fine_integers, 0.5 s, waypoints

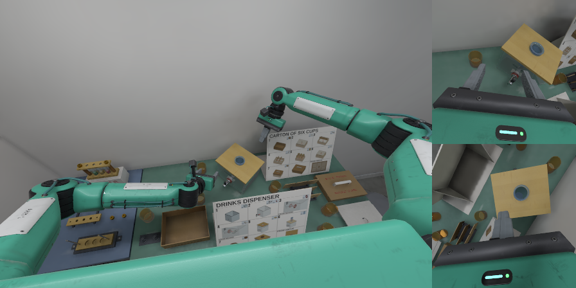R 607 -294 333, -27 30 -92, 75 66 -1, 0. L 518 -25 236, 71 -38 -59, -39 -91 13, 72. Base. Camera 134 -12 897, 64 -8 -76, -13 -99 0
60708,-29411,33300,-11426,-25029,-2262,0,51785,-2529,23637,25325,-4339,12334,7211,0,0,0

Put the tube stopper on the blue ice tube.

60688,-29358,33305,-11423,-25036,-2242,0,38198,9608,18706,26175,-2097,12367,6811,-11,11,0
